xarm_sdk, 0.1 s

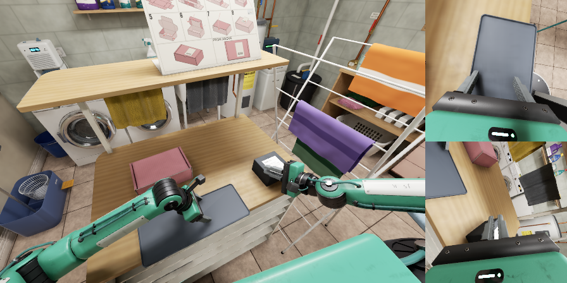R 458 -335 130, 83 39 -39, 47 -13 87, 9. L 429 -70 19, 8 -50 -86, -99 -16 0, 80. Base. Camera 134 -24 636, 71 -20 -67, -27 -96 0
right.set_servo_cartesian([458.4, -335.1, 130.0, 114.4, -17.0, 107.4])
right.set_gripper_position(69)
left.set_servo_cartesian([428.7, -70.0, 19.5, 179.8, -30.1, -80.9])
left.set_gripper_position(616)
base.move(0.0, 0.0, 0.0)

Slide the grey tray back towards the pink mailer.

right.set_servo_cartesian([436.1, -366.2, 136.2, 109.9, -12.8, 110.5])
right.set_gripper_position(73)
left.set_servo_cartesian([434.1, -69.1, 17.7, 179.8, -30.0, -80.8])
left.set_gripper_position(618)
base.move(0.1, -0.2, 0.0)
